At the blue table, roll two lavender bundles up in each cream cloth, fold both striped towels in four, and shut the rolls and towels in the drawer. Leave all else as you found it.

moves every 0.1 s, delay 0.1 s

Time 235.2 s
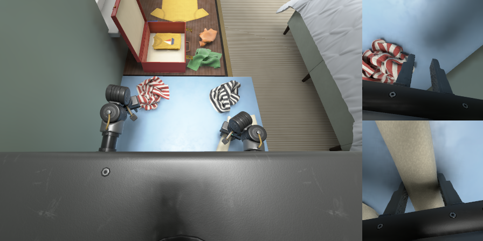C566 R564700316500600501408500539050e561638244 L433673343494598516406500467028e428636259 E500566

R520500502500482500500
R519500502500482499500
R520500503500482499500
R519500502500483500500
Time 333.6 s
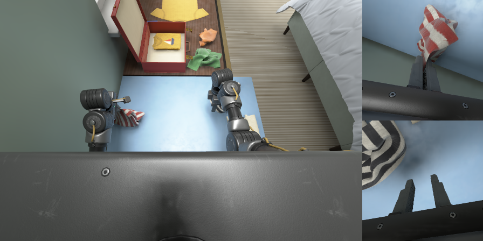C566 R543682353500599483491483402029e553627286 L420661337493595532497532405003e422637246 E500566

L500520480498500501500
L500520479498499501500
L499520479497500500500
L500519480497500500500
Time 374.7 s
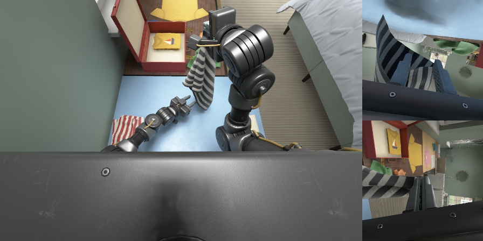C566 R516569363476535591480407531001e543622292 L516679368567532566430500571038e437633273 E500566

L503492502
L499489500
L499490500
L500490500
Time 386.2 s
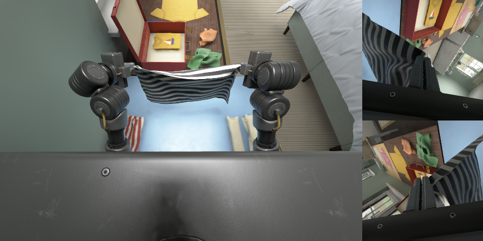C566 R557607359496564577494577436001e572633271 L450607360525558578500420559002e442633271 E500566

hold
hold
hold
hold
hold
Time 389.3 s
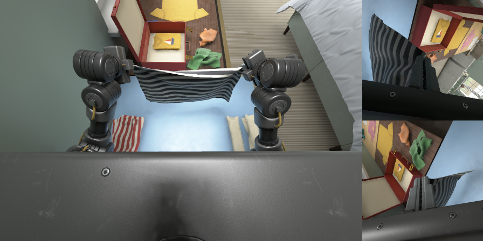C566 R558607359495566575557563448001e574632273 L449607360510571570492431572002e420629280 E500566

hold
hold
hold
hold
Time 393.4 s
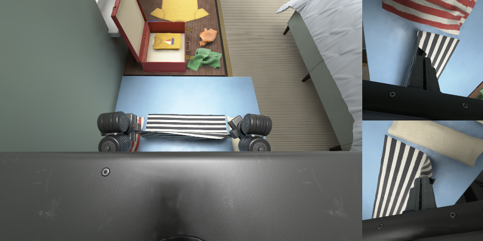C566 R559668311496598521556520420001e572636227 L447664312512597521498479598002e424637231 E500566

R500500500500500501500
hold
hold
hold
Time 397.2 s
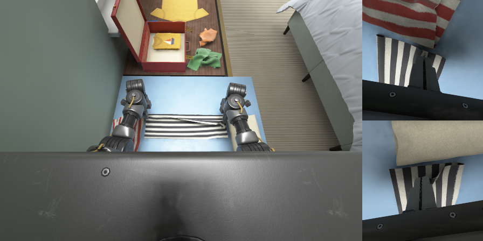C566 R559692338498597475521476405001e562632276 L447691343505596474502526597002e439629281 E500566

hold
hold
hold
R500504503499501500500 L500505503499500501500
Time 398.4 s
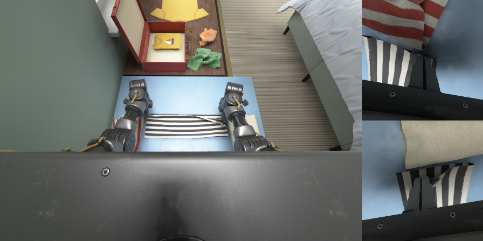C566 R559697342498596473517473405001e560629282 L448697347503596473502527596002e441626288 E500566

hold
hold
hold
R500499500500500500510 L500500499500500500510
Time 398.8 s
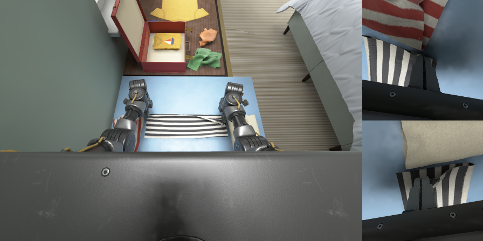C566 R559697342498596473517473405001e560629281 L448697347503596473502527596002e441626287 E500566

R500499501500500500512 L500500500500500500514
hold
R501500501 L500500500
R500500501
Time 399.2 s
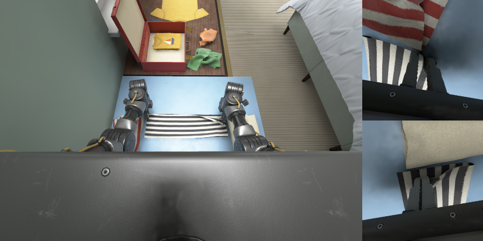C566 R559697342498596473517473405001e560629282 L448697347503596473502527596016e441626287 E500566

R500499500 L500500500
R499495499503502500500 L500500505
R498491498505503500500 L501499511
R497489497506504499500 L501499514
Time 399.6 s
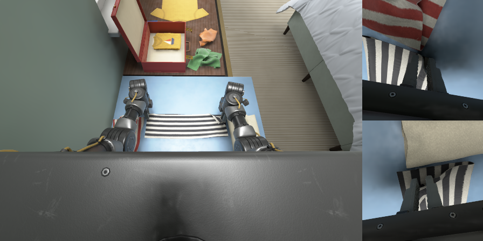C566 R559696342498597475516476404013e560630281 L448697348503596472502528596016e441626288 E500566

R497488497506504499500 L501498514
R497488497506504499500 L501499513
R497489497507504499500 L501497513501500500507
R496491493507504499500 L501489512504500500500
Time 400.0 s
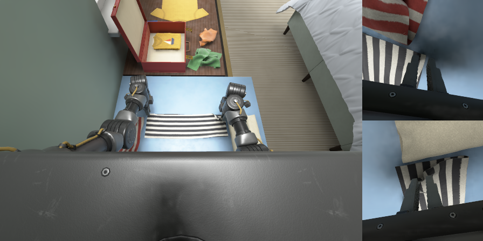C566 R558690341498599486510486401013e562633272 L448697354503596473502527596016e442621296 E500566

R495493487507504499500 L502479510508500500514
R494493484507504499500 L502473508510500500500
R494494484507504499500 L502474506509500500500
R496496490 L501484505506500500500
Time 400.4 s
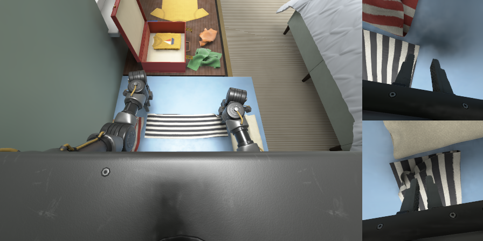C566 R555687335499600496504496400013e565636263 L449687358503599484502516599030e441624291 E500566

hold
L500501501
hold
hold
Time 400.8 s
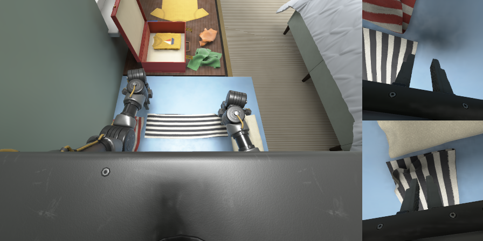C566 R555687334500600497503497400013e565636261 L449686359503599486502514599030e440625290 E500566

hold
hold
R500499499 L500499498
hold
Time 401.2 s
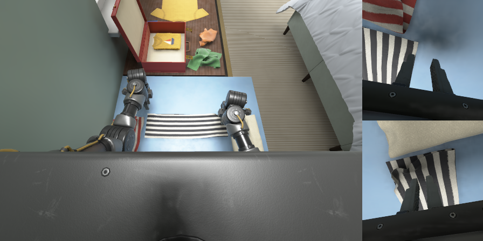C566 R555687335500600497503497400013e565636261 L449686359503599486502514599030e441625290 E500566

hold
R500500499
hold
hold
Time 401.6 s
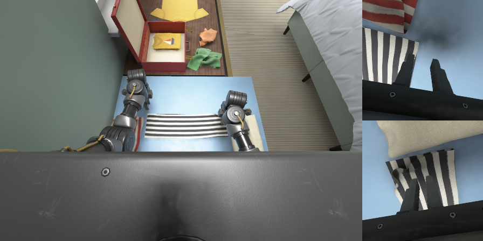C566 R555687334500600497503497400013e565636261 L449686358503599486502514599030e440625289 E500566

R492500500501507499507e502499503
R483501499501514499514e500498505
R479501499501518500500e497499505
R479501499500518500506
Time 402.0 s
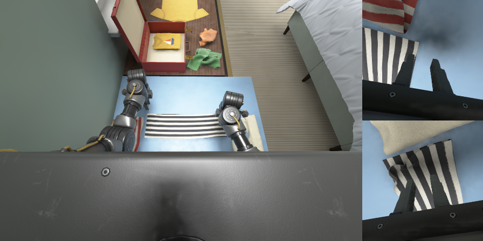C566 R550687334500600498487498401027e565636262 L449686358503599486502514599030e440625289 E500566

R479500499500519500500
R479500499501519500507
R479501499501518500500
R479501499501517500506
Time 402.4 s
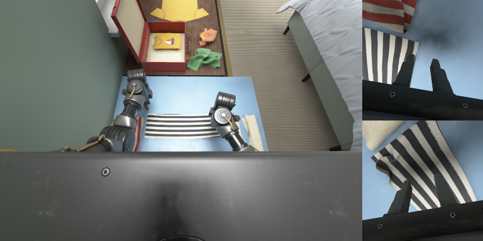C566 R541688333500600499462499408040e563635264 L449686358503599486502514599030e440625289 E500566

R479501499500518500500
R479501499500518500507
R479500499500518500500
R479500499501518500506
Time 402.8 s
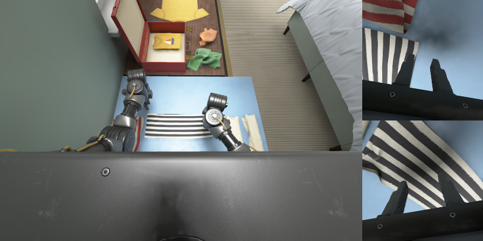C566 R534688333500600499442499419053e561635266 L449686358503599486502514599030e440625289 E500566

R479501499501518500500
R479501499501518500504
R480503500500518500500
R480506500500519500503
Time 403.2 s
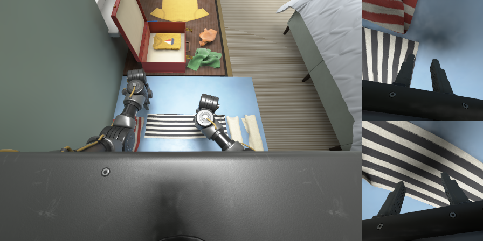C566 R524689333500600501421500439063e555634269 L449686358503599486502514599030e440625289 E500566

R479508499500520500500
R480507499500518500500
R487504500500511500500
Re498500498
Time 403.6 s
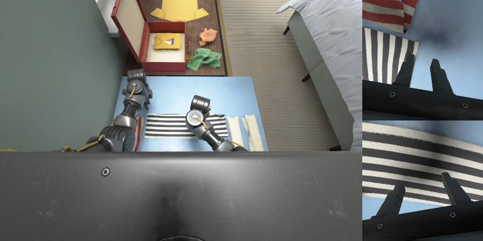C566 R517691333500600500409500459066e547633270 L449686358503599486502514599030e441625289 E500566

R501500500500501500500
R502500499500500500503e507503493
R495502499500505500500e500502494
R486505499500513500500e490499497
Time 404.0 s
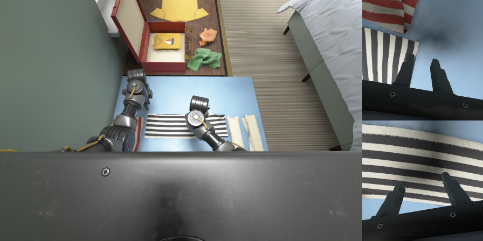C566 R516692333500600500408501460068e548633269 L449686358503599486502514599030e440625289 E500566

R485505500500513501500e489498499
Re498501497
hold
Re507502495
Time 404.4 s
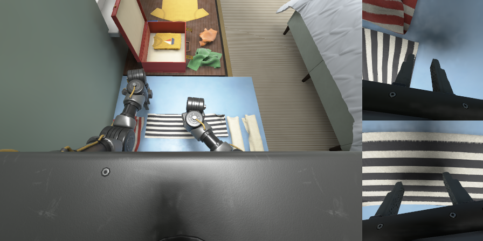C566 R513693333500600500404500473069e547633267 L449686358503599486502514599030e441625289 E500566

R501500500500500500500
R498501500500502500503e504501496
R490503500500509500500 L499500500
R486505499500514500500
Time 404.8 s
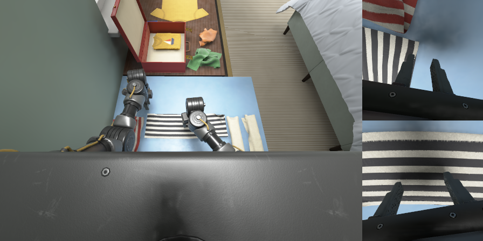C566 R512693333500600500403500475072e547634266 L449686358503599486502514599030e440625289 E500566

R489503500
R496501500500504500500e501501499
R500500500e506502497
Re506502497
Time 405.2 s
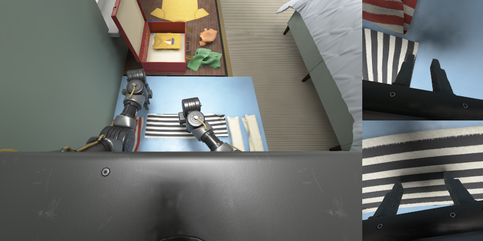C566 R508694333500600500401500487072e547633266 L449686358503599486502514599030e441625289 E500566

hold
hold
R495501500500504500503e501499502
R487504500500511500500
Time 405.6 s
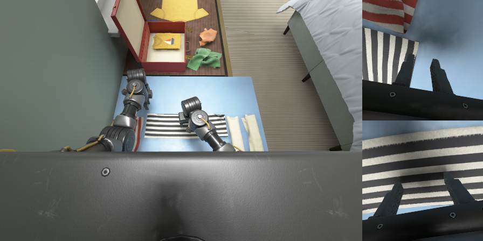C566 R508695333500600500401500487072e547634266 L449686358503599486502514599030e440625289 E500566

R487507500500513500500
R492508500
R497507500
R499507500
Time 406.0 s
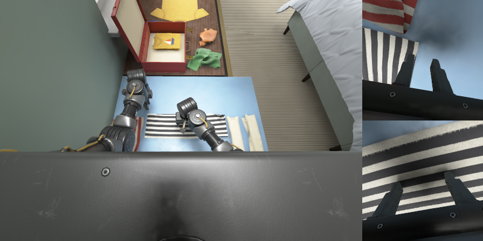C566 R504698333501600500400501500075e546633268 L449686358503599486502514599030e440625289 E500566

R500507500
R501507500
R500506500
hold
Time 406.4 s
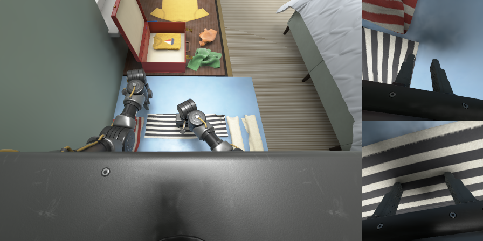C566 R504700333500600500400500500075e545633268 L449686358503599486502514599030e440625289 E500566

hold
R500502500500501500490
hold
R500502500500500500500
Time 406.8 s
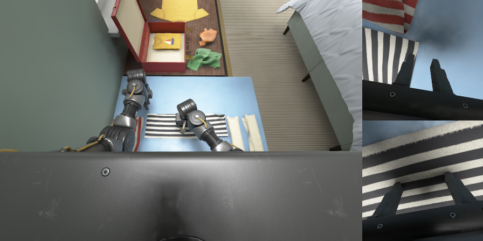C566 R504700333500600500400500501073e545633268 L449686358503599486502514599030e440625289 E500566

hold
hold
hold
R501502499500500500490
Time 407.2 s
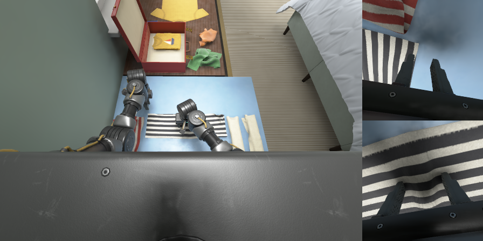C566 R504700333500600500400500501066e545633268 L449686358503599486502514599030e440625289 E500566

hold
R501502499500500500497
hold
R501502500500500500490
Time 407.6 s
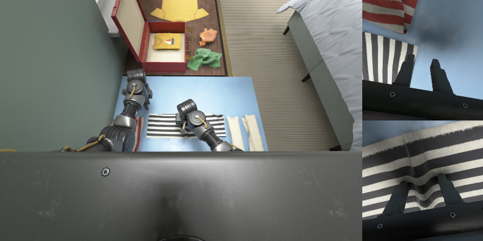C566 R504700333500600501400500501053e545633268 L449686358503599486502514599030e440625289 E500566

R501502500500500500490
hold
hold
R501502499500500500490
hold
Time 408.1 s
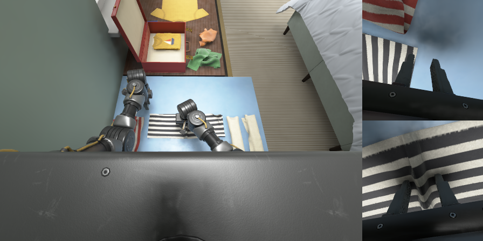C566 R504700333500600501400500501043e545633268 L449686358503599486502514599030e440625290 E500566

hold
hold
R500502500499500500490
hold
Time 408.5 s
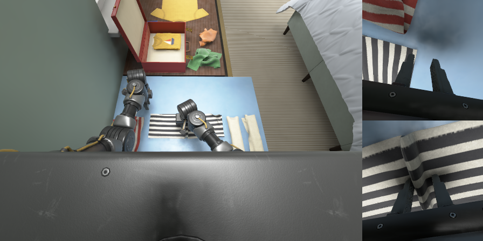C566 R504700333500600501400500501027e545633268 L449686358503599486502514599030e440625289 E500566

hold
hold
R501502500500500500490
hold
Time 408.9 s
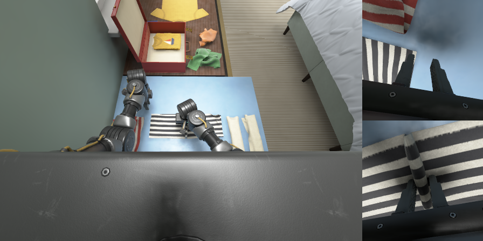C566 R504700333500600500400500501015e545633268 L449686358503599486502514599030e440625289 E500566

hold
hold
R500502499500500500492
R500502499500500500492
hold
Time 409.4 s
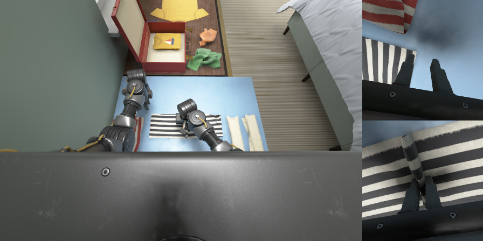C566 R504700333500600500400500501010e545633268 L449686358503599486502514599030e440625289 E500566

hold
R501502500500500500495
hold
hold
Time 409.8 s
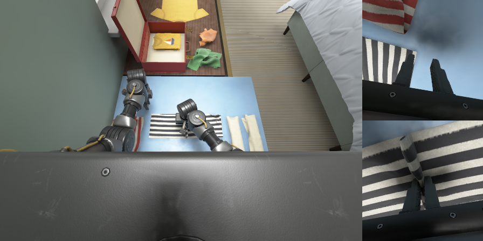C566 R504700333500600501400500501009e545633268 L449686358503599486502514599030e440625290 E500566

R501503499
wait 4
R503492500501500499500
R504482500503501499500
R505475501504501500500
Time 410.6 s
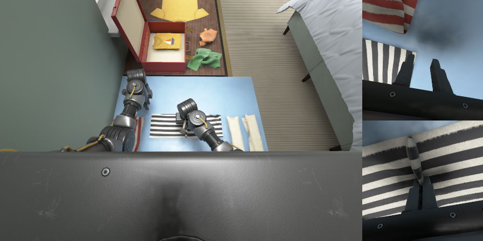C566 R505698333500600502400500501003e546633267 L449686358503599486502514599030e440625289 E500566

R504473501504502501500
R504473500503502500500
R503474500503501500500
R504474502504501500500
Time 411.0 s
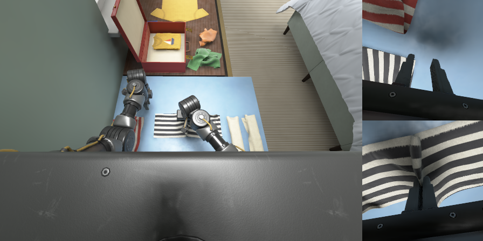C566 R506685333500600508400499503003e551634266 L449686358503599486502514599030e440625289 E500566

R505474502504502500500
R505473502504502500500
R506472503504502500500
R506472504505505501500
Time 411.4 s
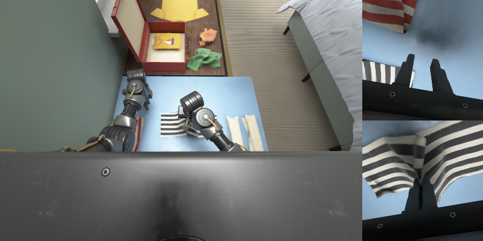C566 R508674334500599514400499506003e555635266 L449686358503599486502514599030e440625289 E500566

R507470505507508502500
R509469507508510502500
R510468507509510503500
R511468508509510503500
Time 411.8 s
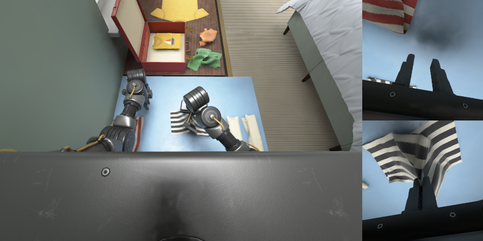C566 R511663337500597523401496516003e560634268 L449686358503599486502514599030e440625289 E500566

R510469507508509503500e515497510
R510470509508510502500e515495513
R510473508508511503500
R510477510506513505500
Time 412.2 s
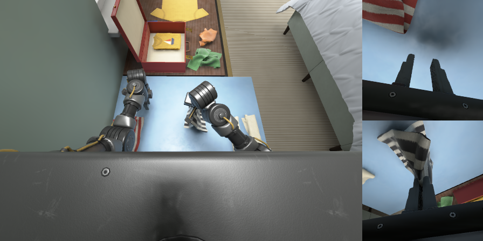C566 R515651340500594535405489529003e567633273 L449686358503599486502514599030e440625289 E500566

R510482510504515507500
R510486511503516507500
R509487512504517508500
R509488512504517508500
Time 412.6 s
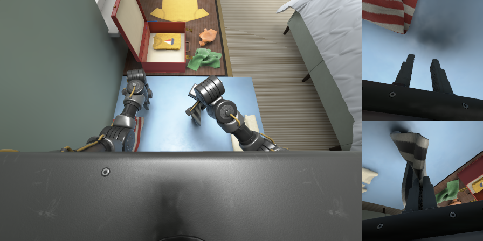C566 R519643344499591541415478547003e571631277 L449686358503599486502514599030e440625289 E500566

R510489512503517508500
R510489512503516508500
R510489512503516508500
R509489512504517508500
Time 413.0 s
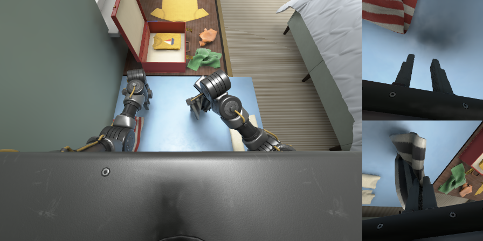C566 R523639349499589545431466565003e574629280 L449686358503599486502514599030e440625289 E500566

R508491511504517508500
R507494510502516508500
R506498509499514508500
R505500509498514509500
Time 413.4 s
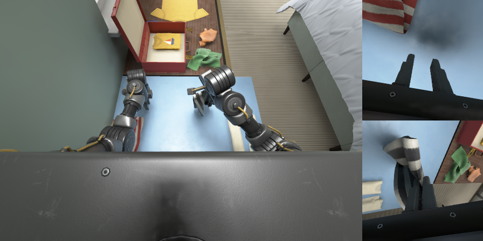C566 R527636353500587548452457577003e577627283 L449686358503599486502514599030e440625289 E500566

R504502509498514509500
R503503508498514508500
R503503508499514508500
R504503509499514508500
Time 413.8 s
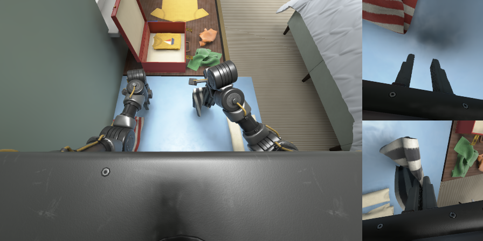C566 R528637357498589546477455586003e573628283 L449686358503599486502514599030e440625289 E500566

R504503508498513509500
R504503508498513509500
R503502508499513508500
R502501505499509505500
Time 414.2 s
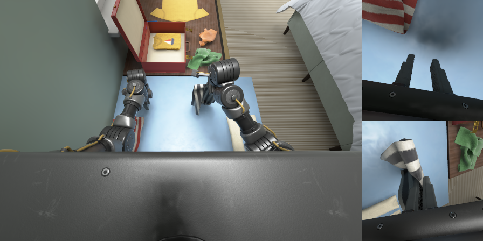C566 R530638360496590544496456589003e571628283 L449686358503599486502514599030e440625289 E500566

hold
hold
hold
hold
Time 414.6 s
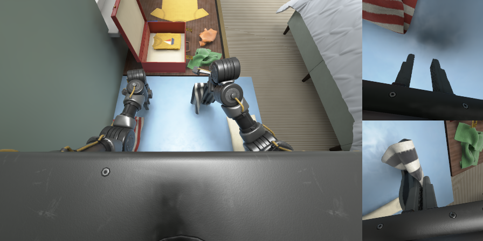C566 R530638361496590544503456590003e570628283 L449686358503599486502514599030e440625289 E500566

hold
hold
hold
hold
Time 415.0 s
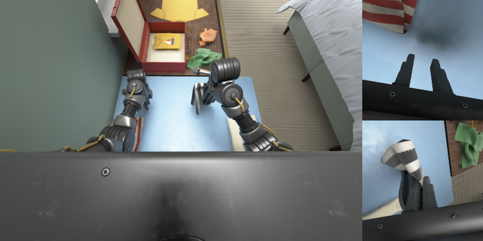C566 R530638361496590544503456590003e570628283 L449686358503599486502514599030e440625289 E500566

hold
hold
hold
hold
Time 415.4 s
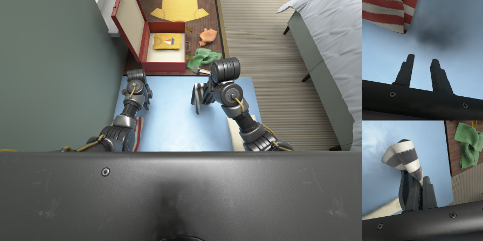C566 R530638361496590544503456590003e570628283 L449686358503599486502514599030e440625289 E500566

hold
R505503495499505503500
R509507490498511505500
R512509487497513506500
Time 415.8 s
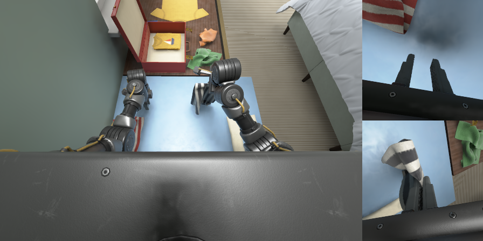C566 R531639360495590543508457590003e570628283 L449686358503599486502514599030e440625289 E500566

R512509488497513506500
R511510488497514506500
R509510487497513505500
R507512486497507503500
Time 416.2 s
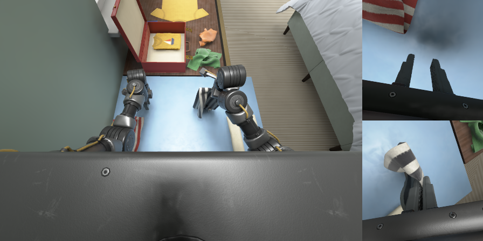C566 R536643355496591540528462588003e574630278 L449686358503599486502514599030e440625289 E500566

R506513484497501501500
R504514484498498500500
R503515483498498499500
R503515483497498499500
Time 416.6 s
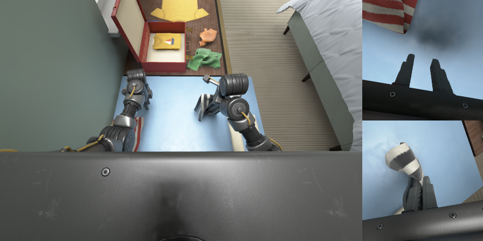C566 R538648349495593537531466589003e576632272 L449686358503599486502514599030e440625289 E500566

R503515483497497499500
R503516483498497499500
R502517483498497499500
R501517482498497499500
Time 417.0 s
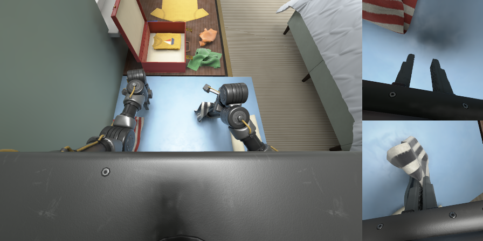C566 R539655342495594534527469591003e577634265 L449686358503599486502514599030e440625289 E500566

R499518480498496499500
R498519480498496498500
R497520480498496498500
R497520480498496499500
